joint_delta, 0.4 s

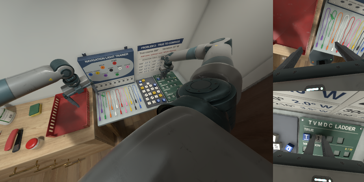R joints 54 81 -91 76 92 -49 19, 433 -730 30, 6 -3 -100, -41 -91 0, 25. L joints 86 14 -95 98 -95 84 -95, 560 -21 222, 0 0 -100, 0 -100 0, 128. Torso joints 857. Base. Camera 109 -53 752, 43 -39 -81, -67 -74 0

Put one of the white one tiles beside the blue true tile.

R498500501497508504493513 B500500500
